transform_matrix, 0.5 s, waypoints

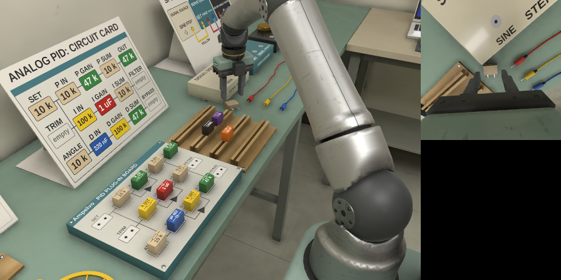R 493 -444 22, -1 0 -100, -59 -81 0, 48. Camera 51 510 587, 39 -72 -58, -88 -48 0
matrix: 0.809 -0.588 -0.005 0.493 -0.588 -0.809 -0.002 -0.444 -0.003 0.005 -1.000 0.022; gripper: 0.048

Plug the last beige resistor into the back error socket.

matrix: 0.809 -0.588 0.003 0.495 -0.588 -0.809 0.002 -0.442 0.001 -0.003 -1.000 -0.014
